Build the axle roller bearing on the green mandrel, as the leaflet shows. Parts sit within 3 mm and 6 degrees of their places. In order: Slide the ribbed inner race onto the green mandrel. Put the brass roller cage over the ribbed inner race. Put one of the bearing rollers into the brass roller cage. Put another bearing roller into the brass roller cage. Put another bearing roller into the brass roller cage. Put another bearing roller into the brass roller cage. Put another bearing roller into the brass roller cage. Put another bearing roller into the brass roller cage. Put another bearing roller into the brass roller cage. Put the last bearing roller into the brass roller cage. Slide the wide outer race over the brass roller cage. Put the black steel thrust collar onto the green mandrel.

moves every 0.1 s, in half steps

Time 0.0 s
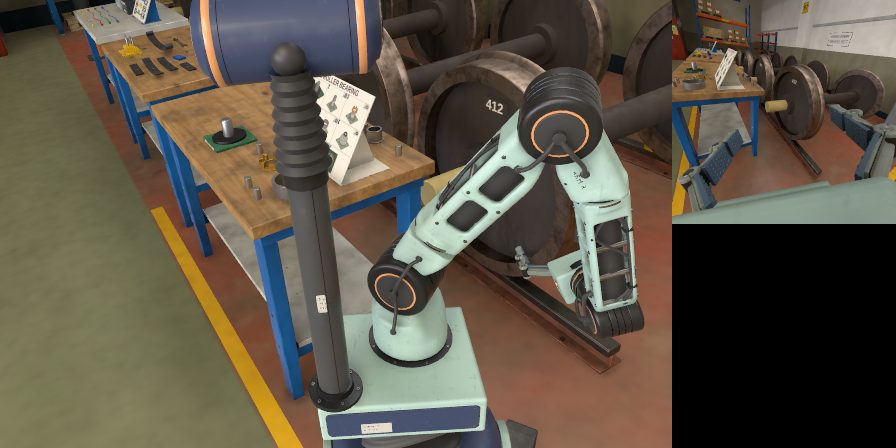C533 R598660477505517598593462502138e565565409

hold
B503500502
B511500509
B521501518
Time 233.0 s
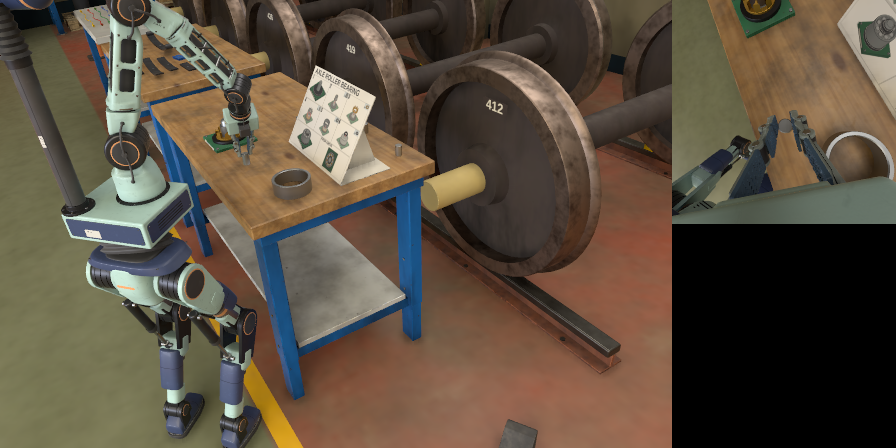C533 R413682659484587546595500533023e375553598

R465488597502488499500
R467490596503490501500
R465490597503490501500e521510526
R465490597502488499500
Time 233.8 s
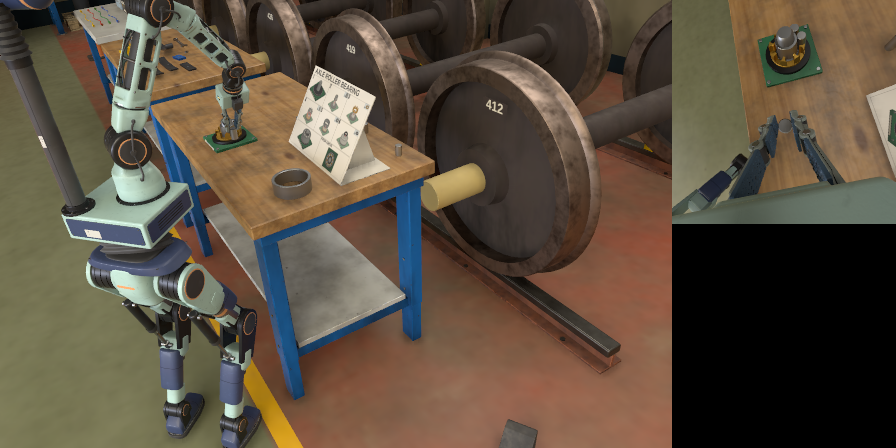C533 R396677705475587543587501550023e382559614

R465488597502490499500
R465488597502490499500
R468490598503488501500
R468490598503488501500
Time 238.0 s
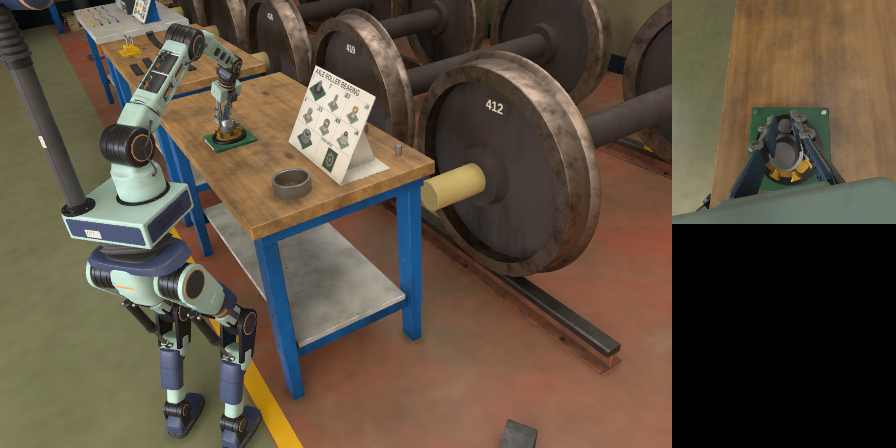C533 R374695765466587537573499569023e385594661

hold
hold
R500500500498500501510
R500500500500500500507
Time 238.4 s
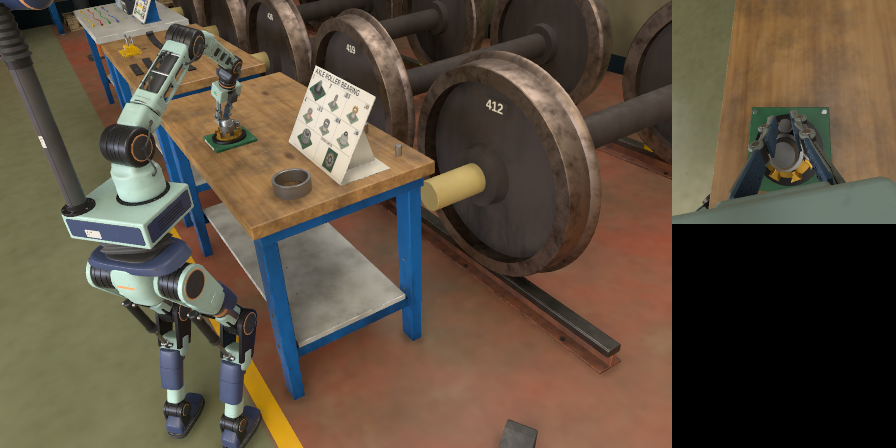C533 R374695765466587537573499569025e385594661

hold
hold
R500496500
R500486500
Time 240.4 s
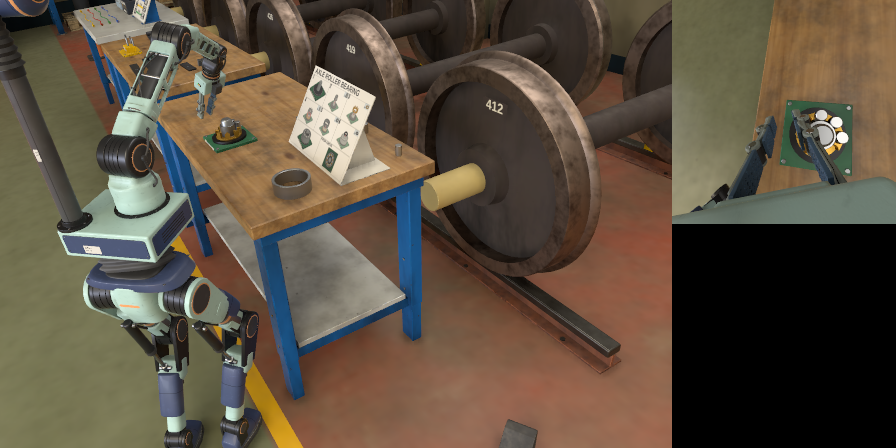C533 R362681747463587533565499576030e381588644

B460472534
B468478527
B479485518
B491494507
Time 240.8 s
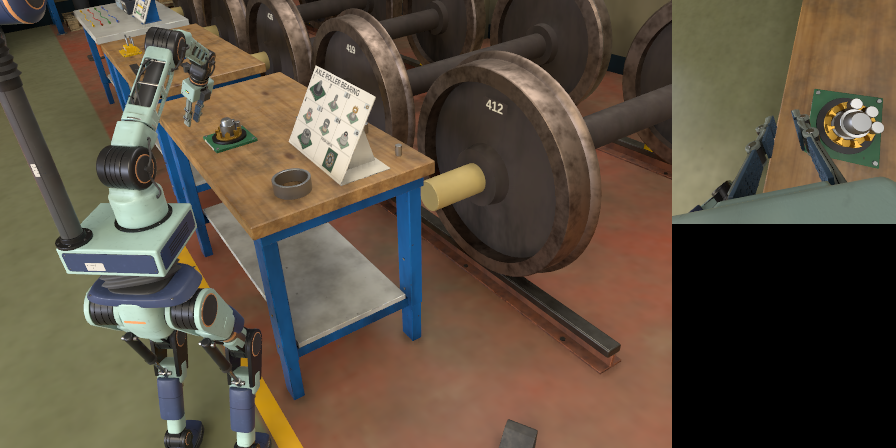C533 R355681732461586531560499580030e381588629

B497497504
R499502503498498501500 B495493510
B490485518
B485478526
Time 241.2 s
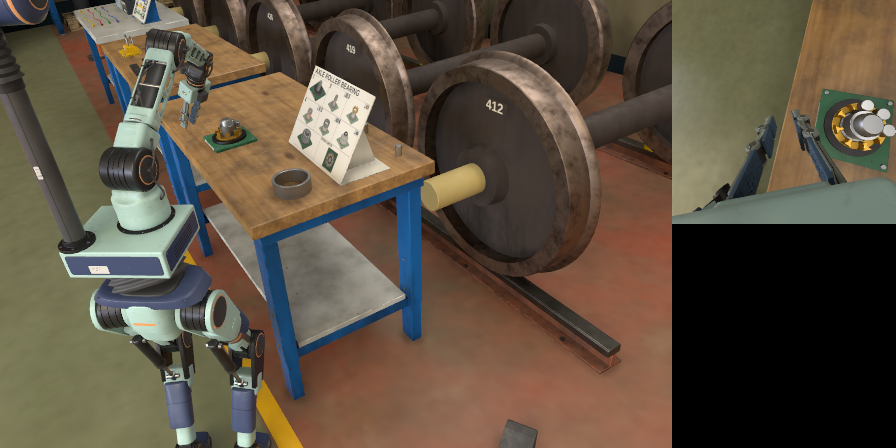C533 R351681728459587528556500583030e382588627

B481474531
B478470536
B476466540
B475464542
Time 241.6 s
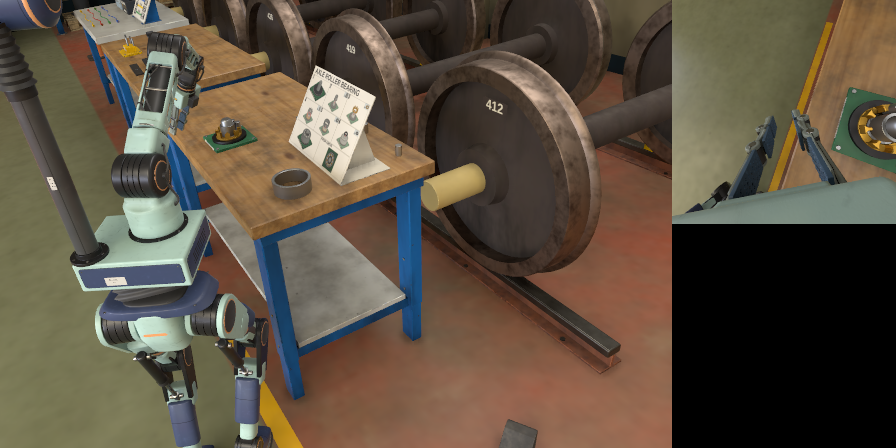C533 R343681715456587524546499589030e385588618

B475464543
B476466541
B477467540
B479470536
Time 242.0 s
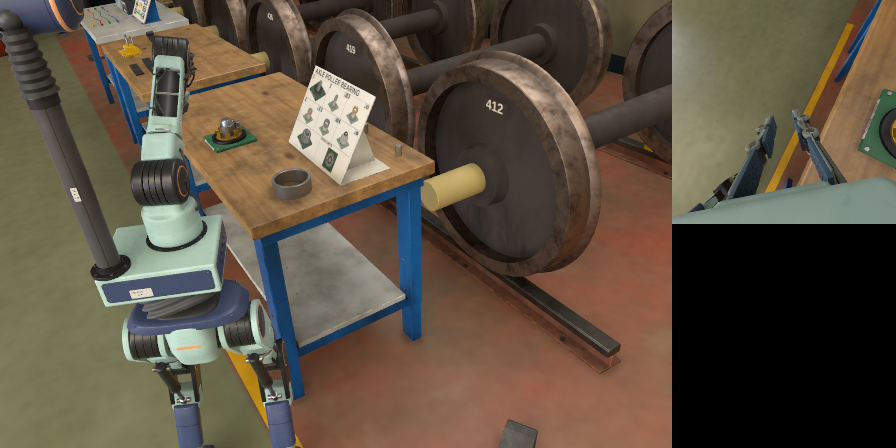C533 R336681699453587518535499594030e390588608

B482474531
B485479525
B489485519
B493491511
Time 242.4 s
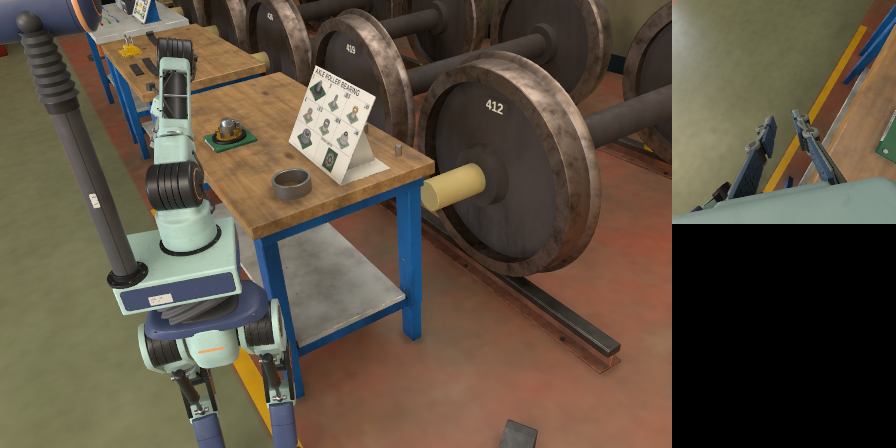C533 R334681690452587515528499596030e393588602

hold
B500497503
B499492507
B498486512
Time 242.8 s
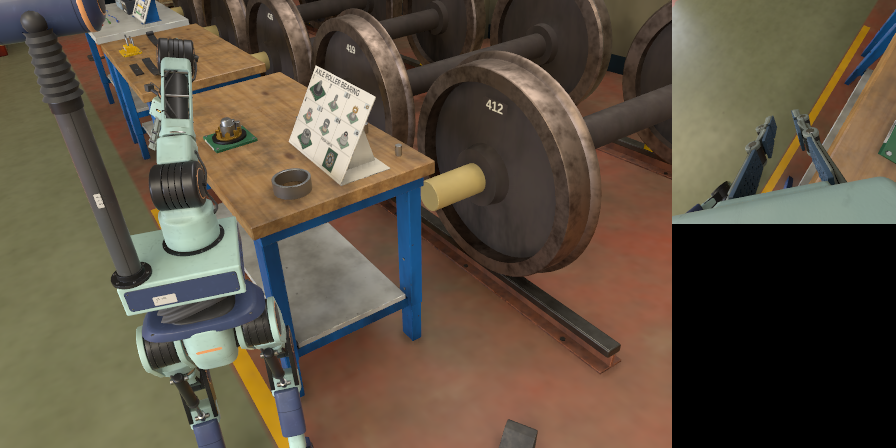C533 R333681689452587514527500596030e395588602

B497481516
B496476519
B495472523
B495469526
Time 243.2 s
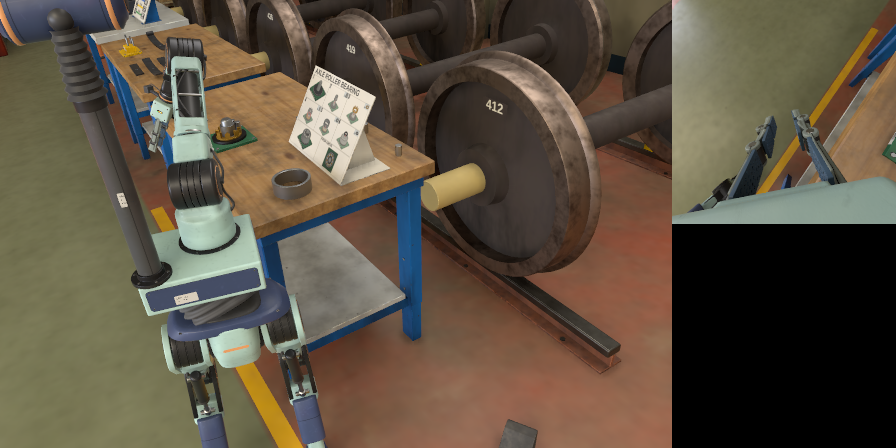C533 R334681684451587511520499598030e400588601

B495467528
B495466529
B495464530
B495463530
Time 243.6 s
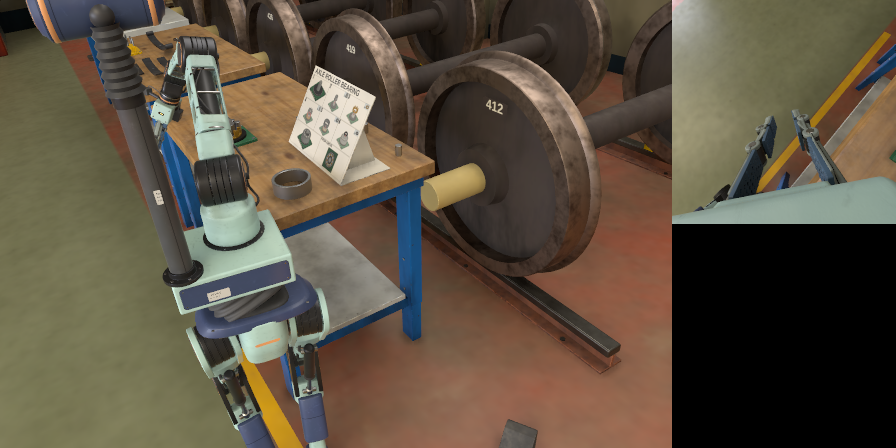C533 R335681679450587506512499599030e408588602

B495465529
B495466529
R500500500 B495467528
B496470525
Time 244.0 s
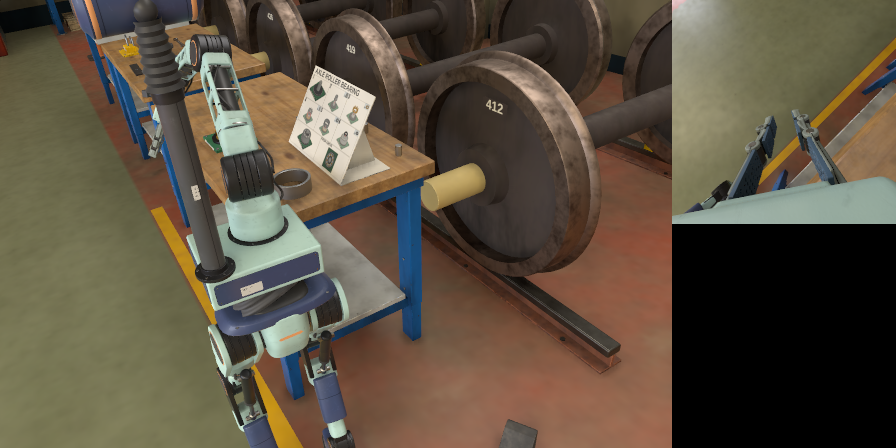C533 R337681673450587502503499600030e416588603

B496474522
B497479518
B497483515
B498487511
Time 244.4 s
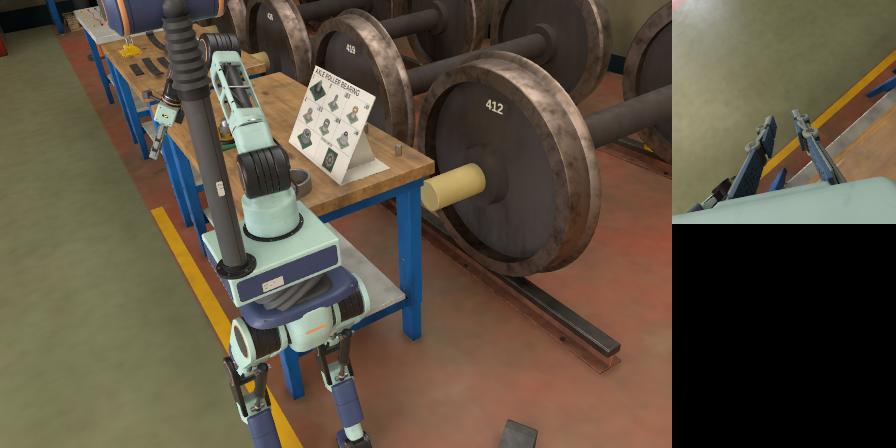C533 R338681670450587499498499600030e421588604

B499492506
hold
B500497500
B501492500
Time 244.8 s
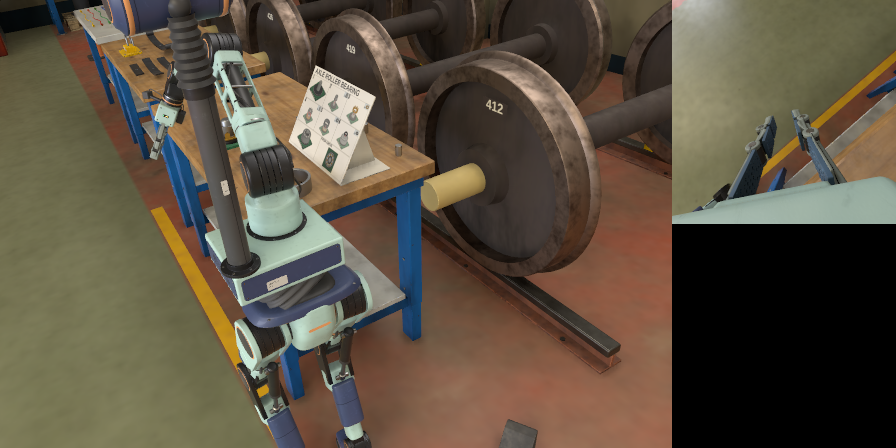C533 R338681670450587499497499600030e423588605

B502485500
B504480500
B505475500
B505472500
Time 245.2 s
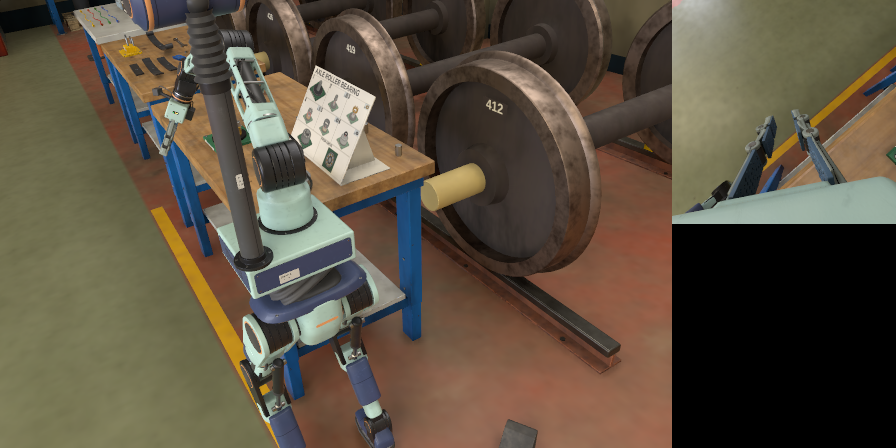C533 R346681676450587499497499600030e429588610

B505469500
B505466500
B506464500
B506464500
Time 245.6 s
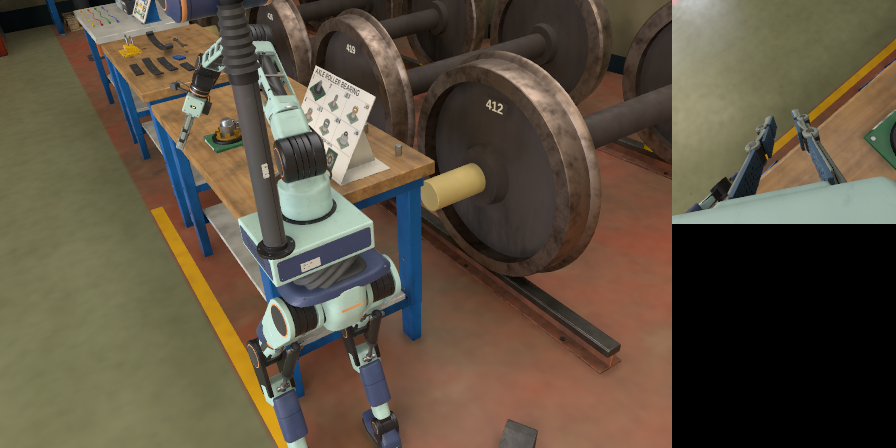C533 R358681686450587499497499600030e441588619

B506465500
B506466500
B506467500
B506470500
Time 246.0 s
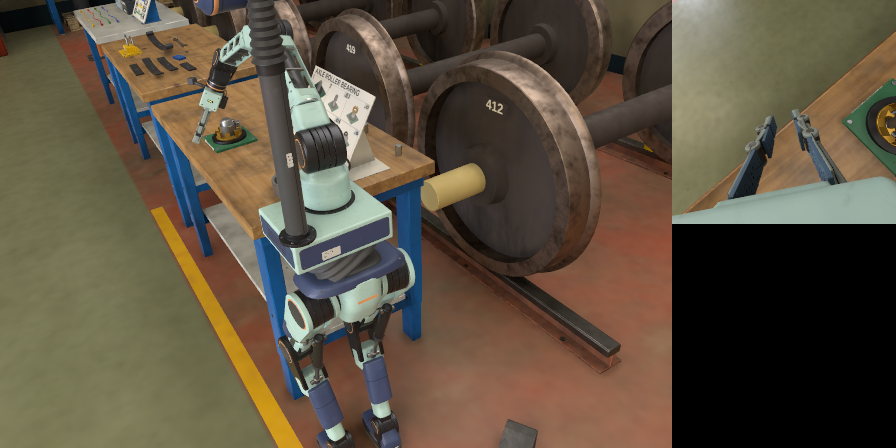C533 R368681694450587499497500600030e453588629

B505474500
B504478500
B503483500
B502488500
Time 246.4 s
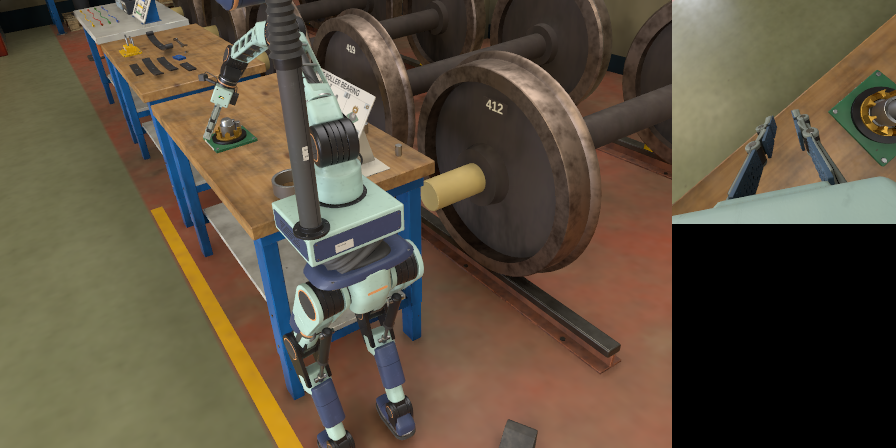C533 R377681701450586499497500600030e461588636

B501494500
hold
hold
R502480499
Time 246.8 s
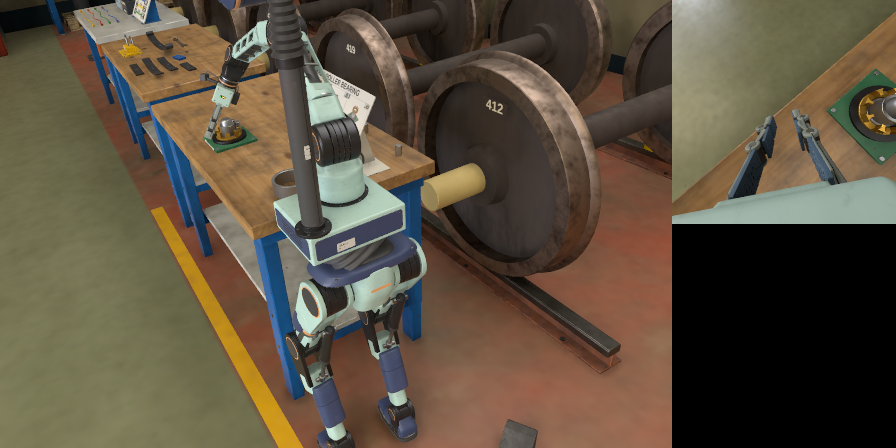C533 R377681701450587499497500600030e462588637

R510460498500502500516
R531438495501506502500
R553428491500510504500
R573432486499514507500
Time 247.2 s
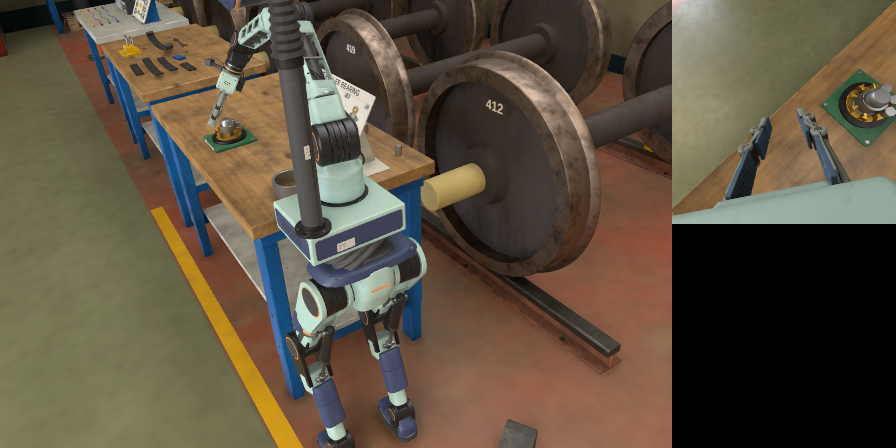C533 R384669701448586502502499600046e468579631

R587448484499518507500
R595460483501520506500
R600468483501520506500
R602474482499520507500
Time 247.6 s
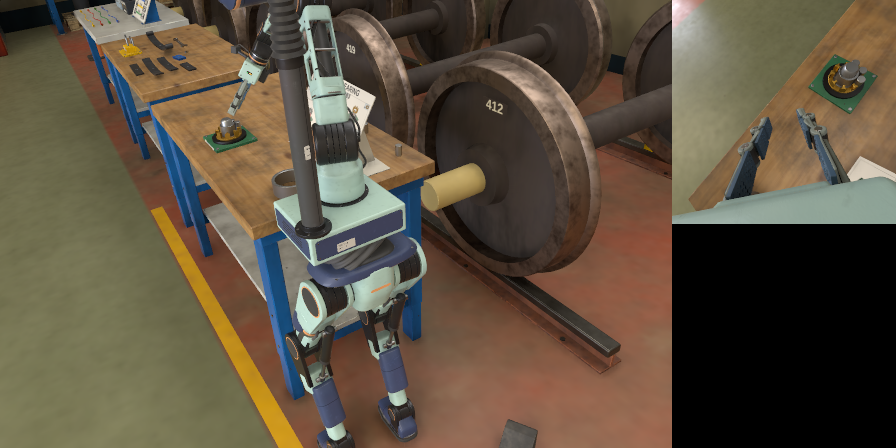C533 R408658697444582512519499598046e482566618

R602478482499520507500
R604478481501520506500
R604476481501520506500
R603476484501520506500
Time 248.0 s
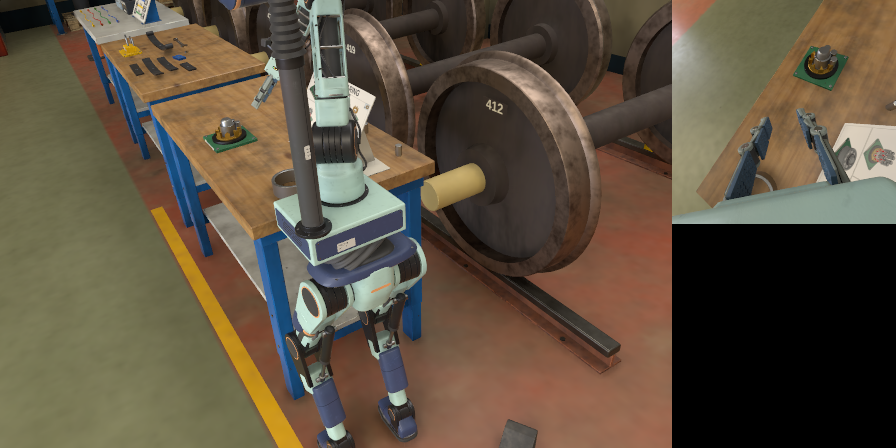C533 R431653693442578522535499594046e491557604

R605476485501520506500
R603476484503520505500
R602476482503520505500
R604476483503520505500
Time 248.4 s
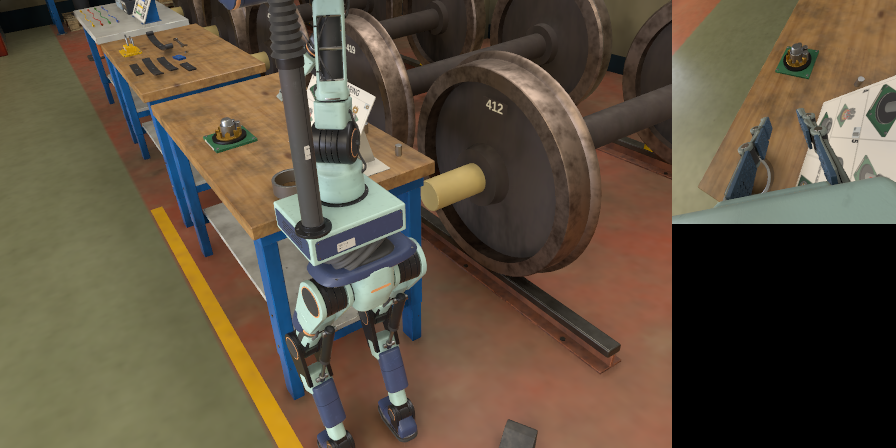C533 R454647689442574533549499587046e494553590

R603478484503520505500
R603478484503520505500
R604476483503520505500
R604476483503520505500
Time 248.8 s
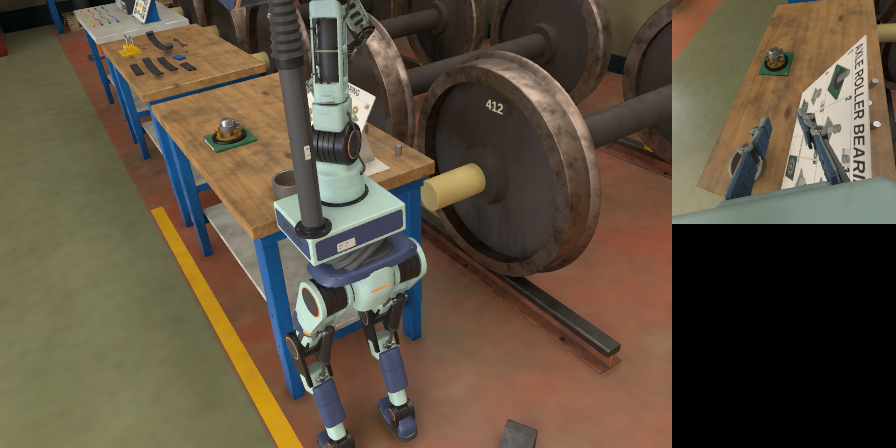C533 R477642686445571544562500578046e494551581

R604476483504522505500
R604476483504522505500
R603476484504520505500
R605476485505520506500
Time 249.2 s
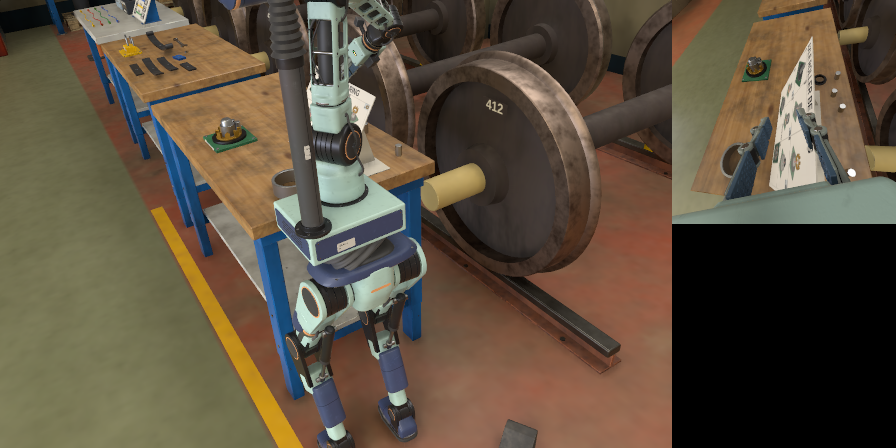C533 R500636682450567555574500567046e494550576

R605476485506520504500
R607480484506522504500
R604488483506522504500
R602510486506520504500
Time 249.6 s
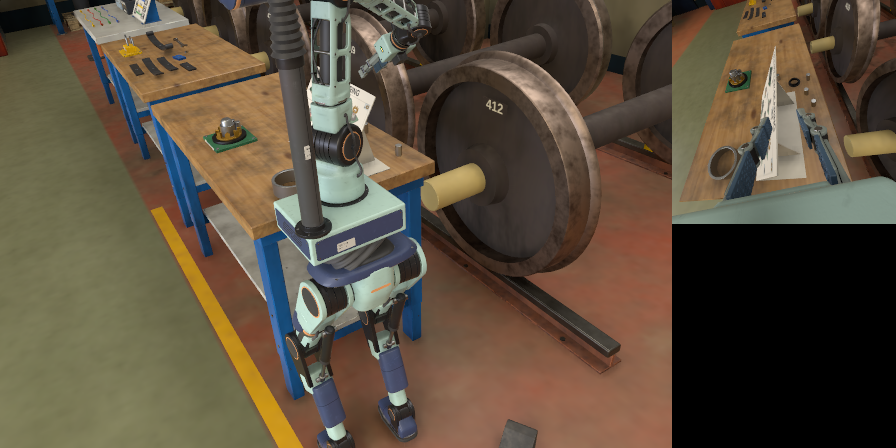C533 R523633678458562566584500554046e497550575

R596536489506520504500
R581564494504518505500
R563584498503514503500e559516537
R545598501503510501500e564520539
